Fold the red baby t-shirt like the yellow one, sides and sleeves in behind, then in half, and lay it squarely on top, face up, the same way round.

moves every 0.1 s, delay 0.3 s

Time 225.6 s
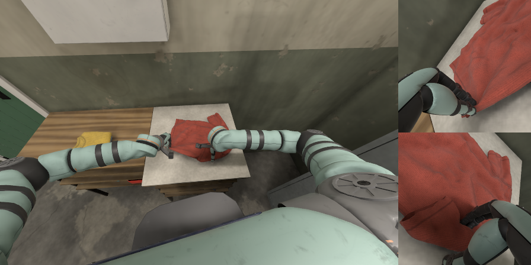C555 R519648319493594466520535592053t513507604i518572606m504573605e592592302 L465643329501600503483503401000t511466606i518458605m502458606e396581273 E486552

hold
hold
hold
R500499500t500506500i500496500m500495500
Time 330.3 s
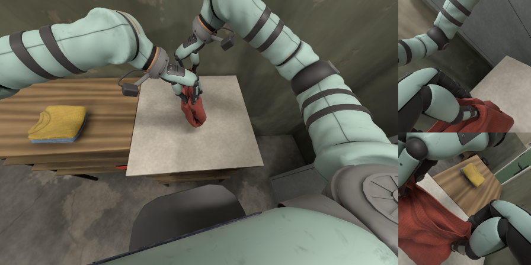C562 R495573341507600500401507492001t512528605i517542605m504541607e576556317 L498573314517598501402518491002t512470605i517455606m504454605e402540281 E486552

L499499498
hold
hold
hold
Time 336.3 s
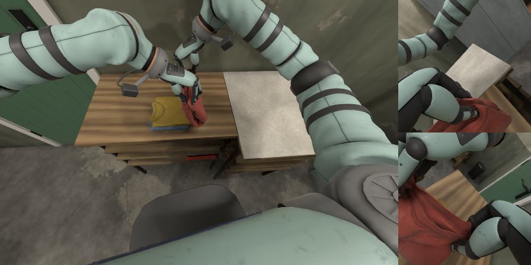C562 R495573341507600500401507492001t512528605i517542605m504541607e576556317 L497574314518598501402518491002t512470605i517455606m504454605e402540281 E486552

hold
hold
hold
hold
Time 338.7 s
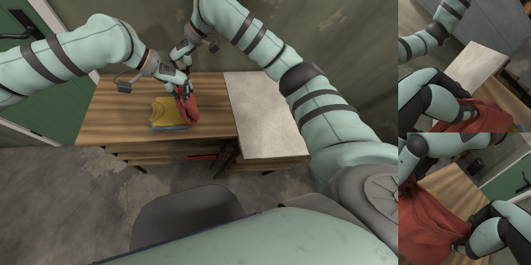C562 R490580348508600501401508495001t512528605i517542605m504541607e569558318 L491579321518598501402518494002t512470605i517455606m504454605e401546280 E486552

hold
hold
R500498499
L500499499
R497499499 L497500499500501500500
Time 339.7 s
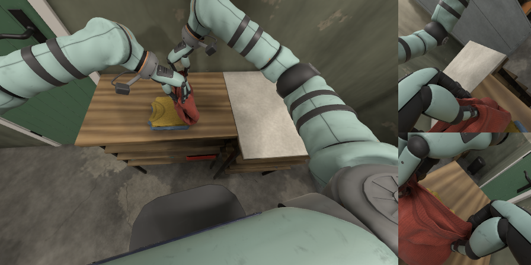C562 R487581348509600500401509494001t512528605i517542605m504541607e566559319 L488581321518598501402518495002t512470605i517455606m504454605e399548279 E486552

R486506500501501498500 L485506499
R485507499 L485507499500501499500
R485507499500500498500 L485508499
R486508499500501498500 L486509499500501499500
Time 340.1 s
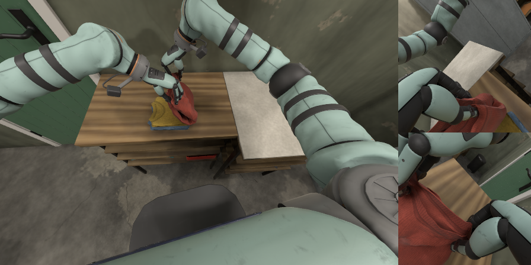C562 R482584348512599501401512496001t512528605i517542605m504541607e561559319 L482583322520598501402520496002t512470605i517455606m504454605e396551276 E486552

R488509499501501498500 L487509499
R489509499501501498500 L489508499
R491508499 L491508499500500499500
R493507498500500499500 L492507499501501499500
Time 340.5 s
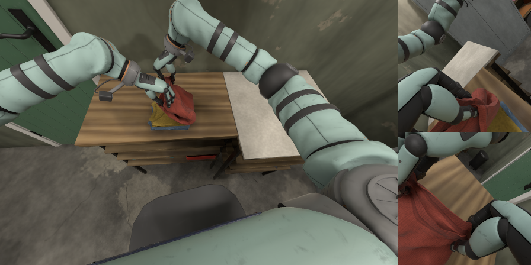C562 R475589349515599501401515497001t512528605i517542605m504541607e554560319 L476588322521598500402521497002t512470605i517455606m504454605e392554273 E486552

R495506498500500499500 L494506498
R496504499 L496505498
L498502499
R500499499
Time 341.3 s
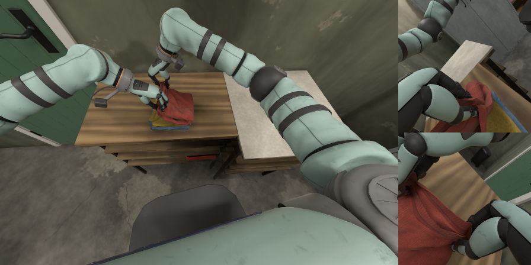C562 R471594348517598500402517498001t512528605i517542605m504541607e549561318 L471592322522597501403522498002t512470605i517455606m504454605e390558270 E486552

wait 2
L502499499
hold
L501498499
L500498499500500499500
hold
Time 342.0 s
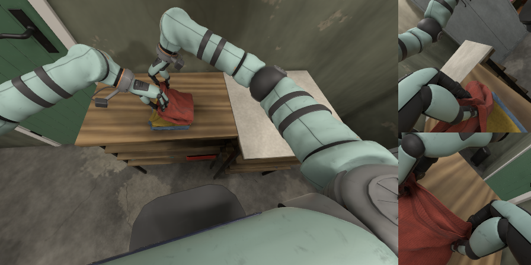C562 R471593349517598500402517498001t512528605i517542605m504541607e550561318 L472593322522598501403522498002t512470605i517455606m504454605e390558270 E486552

hold
hold
hold
hold
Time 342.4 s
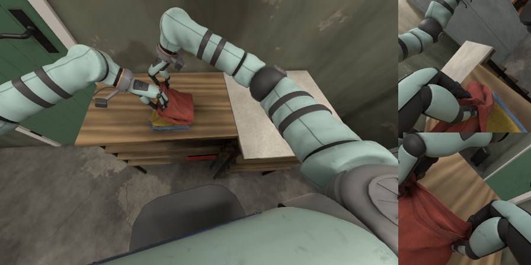C562 R471593349517598500402517498001t512528605i517542605m504541607e550561318 L472592322523597501403523498002t512470605i517455606m504454605e390558270 E486552

hold
R499500499500500499500 L499500499
R497502499 L497502499
R495504498500500499500 L494504499500500499500
R493505498500500499500 L493506498500501498500
R493507499501500498500 L492508498
R494508499501500498500 L493509499500500499500
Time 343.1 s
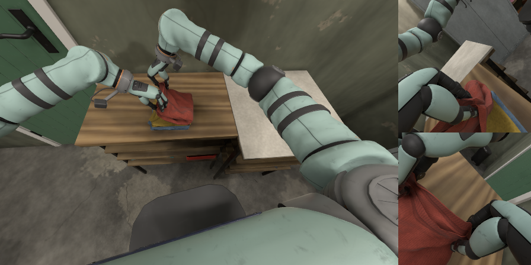C562 R470595348519598500402519498001t512528605i517542605m504541607e547561318 L470594322524597501403524498002t512470605i517455606m504454605e389559269 E486552

R494508499500501498500 L494510499500500498500e499506497
R495509499500501498500 L495509499
R497509499 L496509499
R498509499500500499500 L497509499500500499500
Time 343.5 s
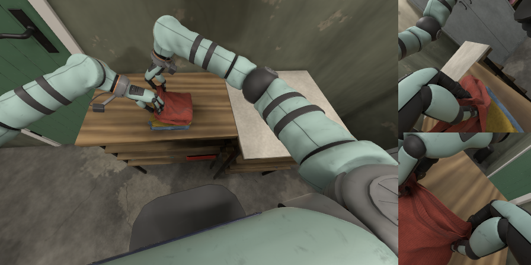C562 R466599348522598500402522499001t512528605i517542605m504541607e543562317 L467598322527596500404527499002t512470605i517455606m504454605e388562266 E486552

R498507499500500499500 L498507499
R499504499501500499500 L499505499
hold
R501499499500500500500
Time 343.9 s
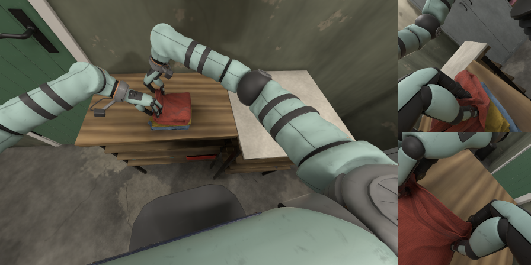C562 R465604348524597500403524499001t512528605i517542605m504541607e540563316 L465603322528596500404528499002t512470605i517455606m504454605e388565265 E486552

hold
hold
hold
hold
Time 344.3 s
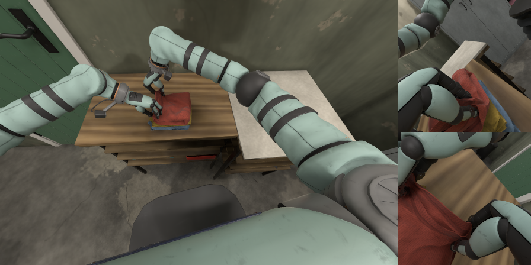C562 R465604349524597500403524499001t512528605i517542605m504541607e540563316 L465604322528596500404528499002t512470605i517455606m504454605e388565265 E486552

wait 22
R501500499 L501500499
R502501499 L501502499
R502502499 L501503499
R501503499 L501504499
R501503499 L502504499
R502502499 L502502499
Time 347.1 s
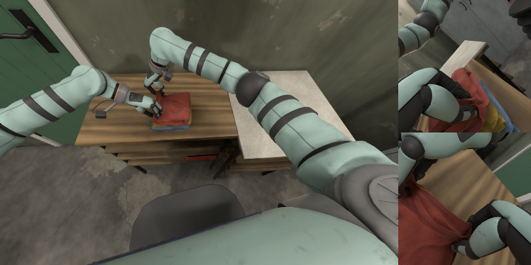C562 R465605349524597500403524499001t512528605i517542605m504541607e540564316 L465605322528596500404528499002t512470605i517455606m504454605e388566265 E486552

L501501499
hold
hold
hold
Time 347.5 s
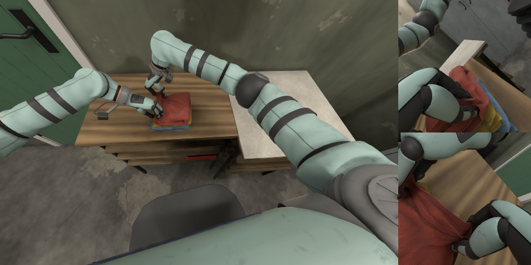C562 R465607349524597500403524499001t512528605i517542605m504541607e540565316 L465607322528596500404528499002t512470605i517455606m504454605e389567265 E486552

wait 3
R500499499500500502500t503527489i499484492m500489494 L500498499500501502500t503475489i499517492m500508496
R499499499500500503500t502514495i500497498m499501498 L499499499500500504500t502487495i500505497m499499499
R499499499500500503500t500491500i501519502m499523501 L498499499500500505500t501509500i501485501m499484501
R499498498500500504500t500476500i501532500m499533500 L498498499500500505500t501523500i500475500m499474500
R499498498500500504500t500471500i500529499m500528499 L498499499500500505500t500527499i500474499m500476499
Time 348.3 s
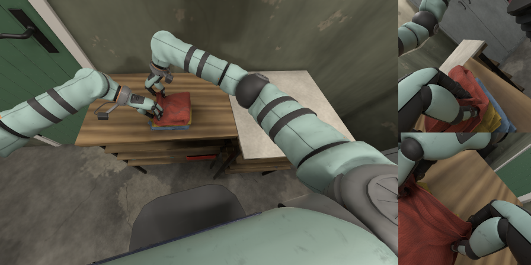C562 R464607349523597500403523499001t512528605i517542605m505541607e541566316 L465607322526597500403526499002t512470605i517455606m504454605e389566265 E486552

R499498499500500504500i500520498m500517498 L498498499500500505500t500520499i500482498m500485499
R499498499500500504500t500491499i500508499m500507498 L498498499500500505500t500509499i500492499
R499498499500500504500t500498500 L498498499500500505500t500502500i500498500m500499500
R499498499500500504500 L499498499500500505500
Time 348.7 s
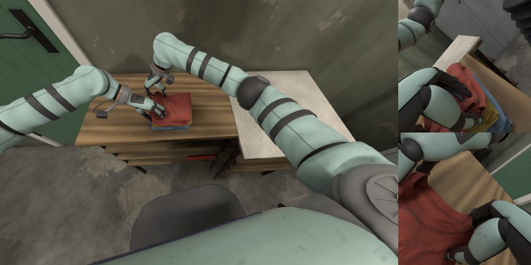C562 R463607348517598500402517499053t513507605i518572606m504572606e542567315 L463607322519598500402519499047t513490605i518431606m503430605e389563266 E486552

R499498499500500504500 L499498499500500505500
R499498499500500504500 L498498499500500505500
R499498499500500504500 L498498499500500504500
R499498499500500503500 L498498499500500503500
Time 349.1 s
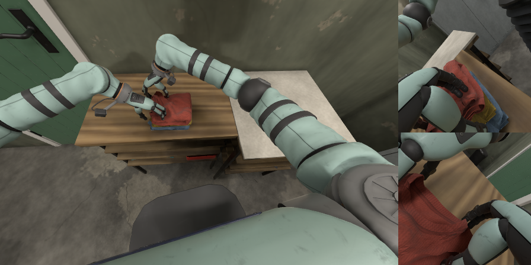C562 R462607348511599500401511499062t512502605i518577605m503576605e543569315 L462607322511599500401511499055t513494604i518427605m503427605e389561268 E486552

R498498499500500502500 L498498499
R498498499 L498498499
R498498499 L497499499
R498498498 L497499499
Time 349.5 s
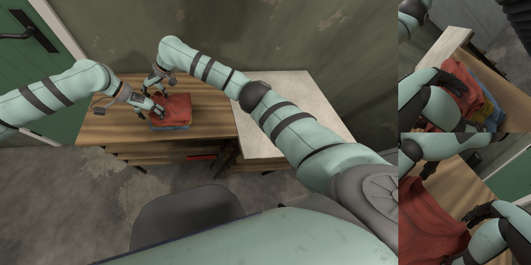C562 R461607348506600500400506499062t513502605i518577605m503576605e544570315 L460607322506600500400506499055t513494604i518427605m503427605e389559268 E486552

R498499498 L497499499
R498499499
R498498499 L500498499
hold
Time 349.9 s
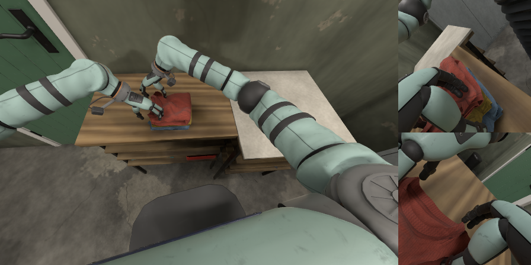C562 R460607348506600500400506499062t513502605i518577605m503576605e543570315 L459607322506600500400506499055t513494604i518427605m503427605e388559267 E486552

hold
hold
hold
hold
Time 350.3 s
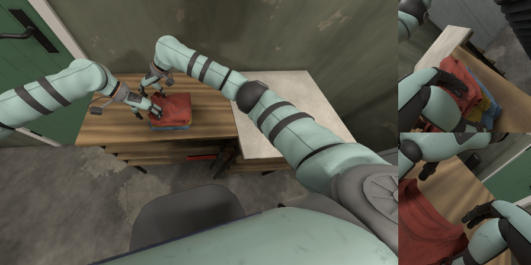C562 R459607348506600500400506499062t513502605i518577605m503576605e542570315 L458607322506600500400506499055t513494604i518427605m503427605e388559267 E486552

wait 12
R501495499 L500495499
R501492499 L500492499
R501489498 L501489499
R501487498 L501487499
R501484499 L501484499
R502481499 L501482498500499500500
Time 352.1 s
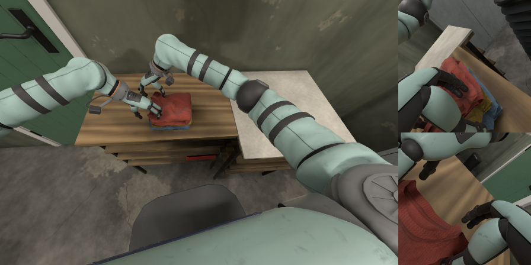C562 R459605348506600500400506499062t513502605i518577605m503576605e542568315 L458605322506600500400506499055t513494604i518427605m503427605e388557267 E486552

R506478499 L497480496500497500500
R512476499 L492478494500495500500
R517475498 L489479492500494500500
R521478499 L487481490500494500500
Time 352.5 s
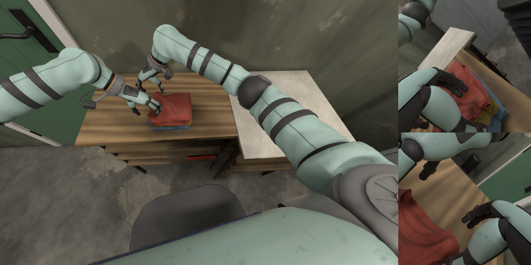C562 R459598348506600500400506499062t513502605i518577605m503576605e543565316 L458598321506600500400506498055t513494604i518427605m503427605e386553266 E486552

R525483498500501500500 L486485490500494500500e488486485
R528488498500502500500 L485489490500493500500e489488484
R531491498500503500500 L485490491500492501500
R533491497 L486491491500493500500
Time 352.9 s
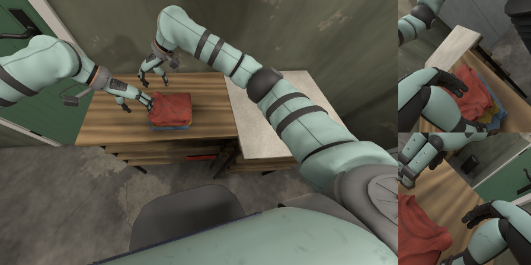C562 R467588348506600500400506500062t513502605i518577605m503576605e552562318 L452589318506600501401506489055t513494604i518427605m503427605e380547260 E486552

R535493497499502500500 L486493491499494500500
R536494497499502500500 L487494492499493500500
R534496497500502500500 L488496493500494500500
R531497497 L489497493500495500500
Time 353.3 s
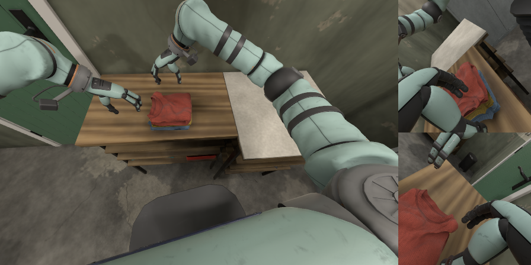C562 R480585348505600501400505503062t513502605i518577605m503576605e566562318 L445586314506600502403506478055t513494604i518427605m503427605e376543252 E486552

R526498498499501499500 L491497494500496500500
R521498498 L493498495
R512499499 L496499497500499501500
R504499499500500500500
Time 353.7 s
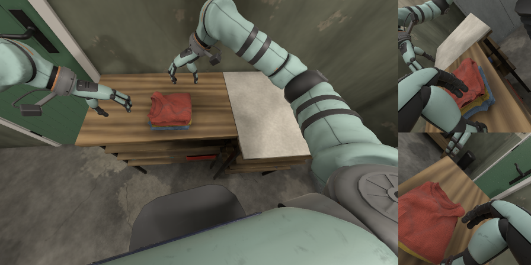C562 R495584346505600500400505506062t513502605i518577605m503576605e578561316 L440585312506600502405506469055t513494604i518427605m503427605e373541245 E486552

hold
hold
R495499499500500499500
R489499499500499498500
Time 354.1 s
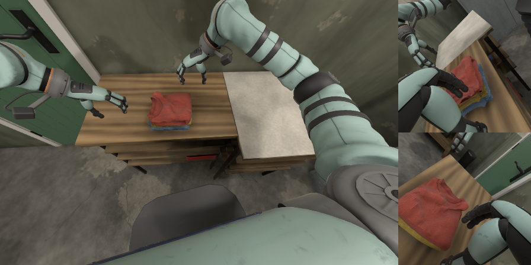C562 R499584346506600500400506507062t513502605i518577605m503576605e581561315 L438585311505600502406505467055t513494604i518427605m503427605e372541244 E486552

R485500499500498498500
R483502500500498498500
R480503500500498497500e475502505
R479504500500498496500
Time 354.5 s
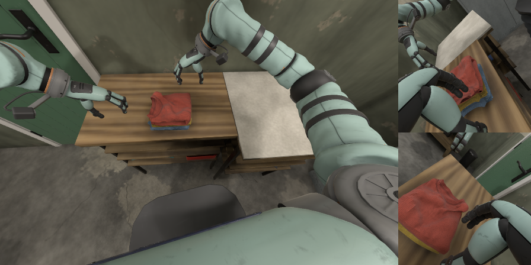C562 R495584347508600500400508505062t513502605i518577605m503576605e576561317 L438585311505600502406505468055t513494604i518427605m503427605e372541244 E486552

R478505500501498496500
R477506500501497496500
R477508500500497495500
R478509501500497495500
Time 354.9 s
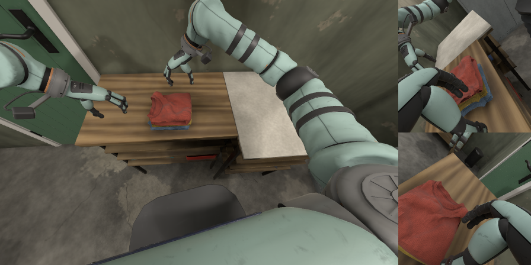C562 R485587347514599500401514502062t513502605i518577605m503576605e565560319 L438585311505600502406505468055t513494604i518427605m503427605e373541244 E486552

R478511501501498496500
R479513501501499497500
R484514501501499498500
R490515501501499498500
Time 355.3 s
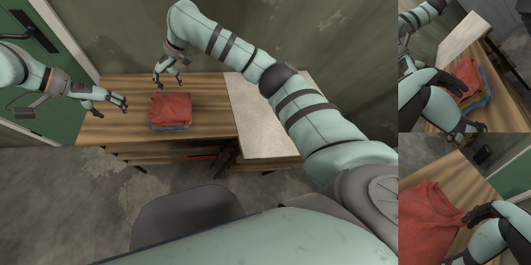C562 R475591348521598500402521498062t513502605i518577605m503576605e552559319 L438585311505600502406505468055t513494604i518427605m503427605e373541244 E486552

R495514500
R498513499
R500512499
R500510499
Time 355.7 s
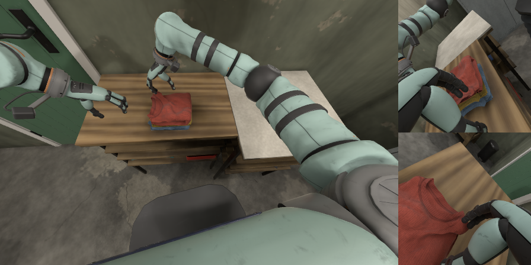C562 R470599349525597501403525496062t513502605i518577605m503576605e545561318 L438585311505600502406505468055t513494604i518427605m503427605e373541244 E486552

R500508499
R501508499
R501506499
R501504499
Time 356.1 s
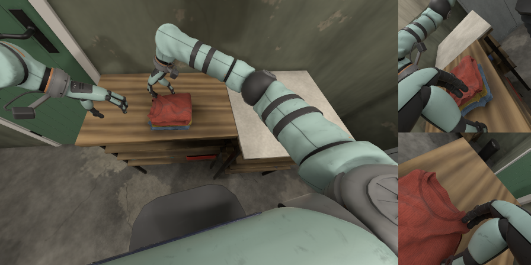C562 R469604349524597501403524496062t513502605i518577605m503576605e544564317 L438585311505600502406505468055t513494604i518427605m503427605e373541244 E486552

hold
hold
hold
hold
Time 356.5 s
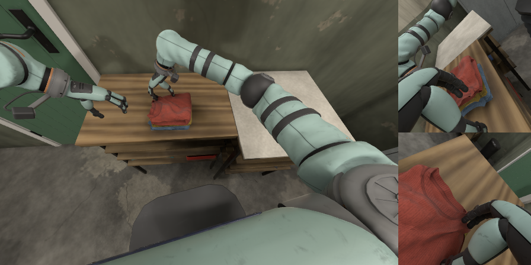C562 R469606349524597501403524497062t513502605i518577605m503576605e544566316 L438585311505600502406505468055t513494604i518427605m503427605e373541244 E486552

Ri499500500
hold
R502497500
R502494499
R501491499i501500500
R501488499500500501500
R501486499
R502484499500500501500
